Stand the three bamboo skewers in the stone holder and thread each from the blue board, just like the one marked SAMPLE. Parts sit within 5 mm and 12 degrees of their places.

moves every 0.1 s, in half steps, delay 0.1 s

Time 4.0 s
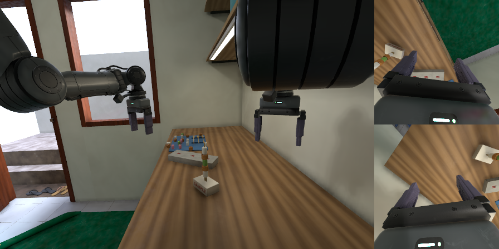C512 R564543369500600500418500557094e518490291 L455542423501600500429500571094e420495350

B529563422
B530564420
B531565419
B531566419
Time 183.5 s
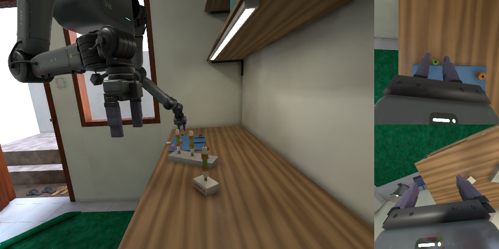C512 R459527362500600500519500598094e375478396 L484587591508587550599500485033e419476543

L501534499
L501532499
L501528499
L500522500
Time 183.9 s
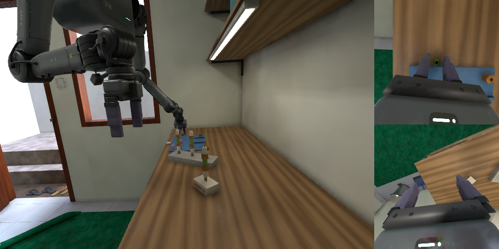C512 R459527362500600500519500598094e375478396 L484595591508587550599500485033e426478541

hold
L499502499
hold
L500500500500500500482
hold
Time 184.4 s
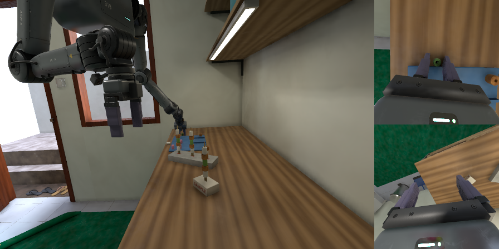C512 R459527362500600500519500598094e375478396 L484596590508587550599500485033e427478541

L500500500
hold
hold
hold
L501478496500500500497e475498500
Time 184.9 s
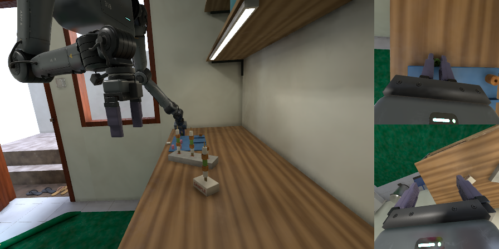C512 R459527362500600500519500598094e375478396 L484596590508586550599500485018e427478541

L503454486
L506440463
L514434441
L520434421500502500500
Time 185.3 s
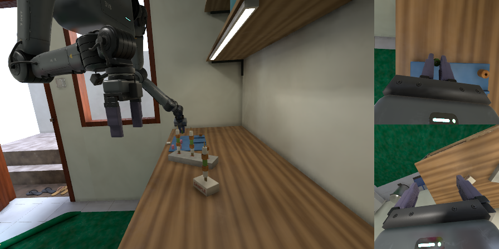C512 R459527362500600500519500598094e375478396 L485585585508586550599500485017e416476542

L520438415
L521440414500502500500
L521440414500504500500
L521440414500504500500
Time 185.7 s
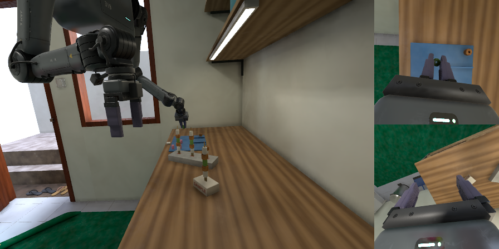C512 R459527362500600500519500598094e375478396 L490571566509587549599500483017e411473544

L521442414500506500500
L522442412500506500500
L521440411501506501500
L521440411500508503500
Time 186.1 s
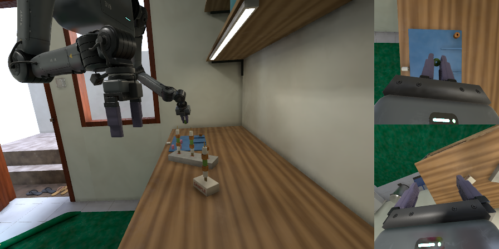C512 R459527362500600500519500598094e375478396 L494558546511586549598499479017e419469554

L522440412499508501500
L521442411500508500500
L521446411500510500500
L522460407501510501500
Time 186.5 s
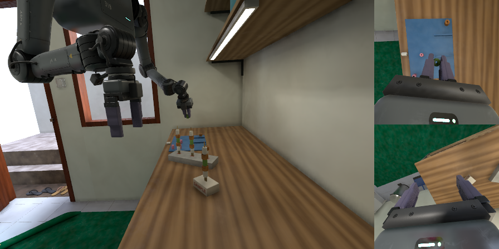C512 R459527362500600500519500598094e375478396 L499545527514586548596499472017e440465561

L522476401500512503500e585514471
L525488395499512501500e573522455
L527496394500512500500e561528442
L527500394500514500500e552530436
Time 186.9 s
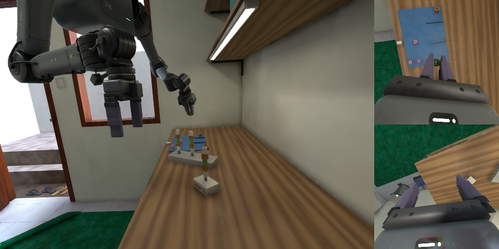C512 R459527362500600500519500598094e375478396 L504540505518586547593500464017e456469552

L525500395500516500500
L525500395500516500500
L524500394499516501500
L524500394499516501500
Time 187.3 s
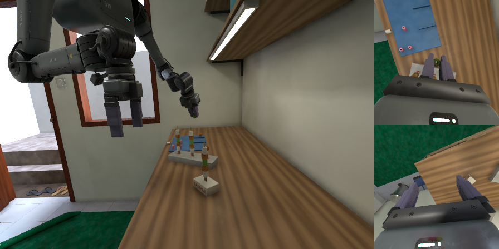C512 R459527362500600500519500598094e375478396 L510540481524586545588500453017e466475536

L525500395500516500500
L525508401499518499500
L521516411497518500500
L514518435499514501500
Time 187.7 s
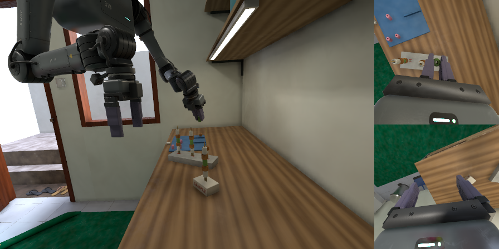C512 R459527362500600500519500598094e375478396 L515542458529586541581500442017e472478518

L511516458500508500500
L504510482
L500502494
hold
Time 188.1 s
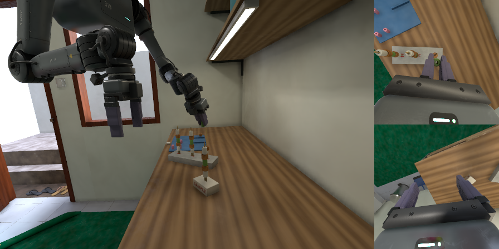C512 R459527362500600500519500598094e375478396 L517544450531586540578501438017e472479512

hold
hold
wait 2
L504500507
L511502514
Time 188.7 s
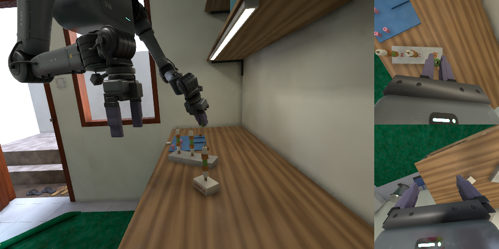C512 R459527362500600500519500598094e375478396 L517544451531586539578500438017e472479513

L516504518500502500500
L514506517
L510506516
L507506510
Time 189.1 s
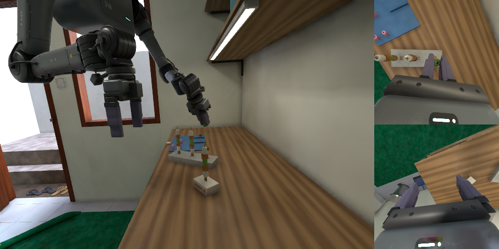C512 R459527362500600500519500598094e375478396 L520545454531586539578500437017e472479515

L504510504
L501516501
L500520500
L500526500
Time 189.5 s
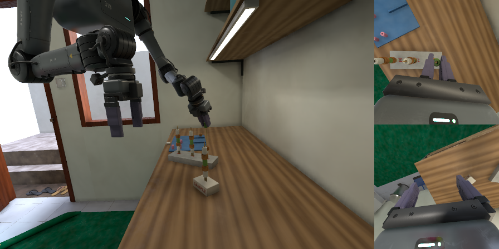C512 R459527362500600500519500598094e375478396 L521548455531586539578500437017e471479515

L500538500
L500550500
L500564500
L500572500
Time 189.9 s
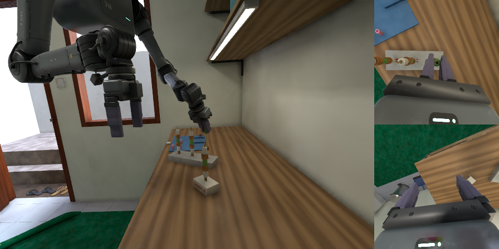C512 R459527362500600500519500598094e375478396 L521558455531586539578500437017e469480511

L499564499
L499546499
L500526500e489504483
L500512500
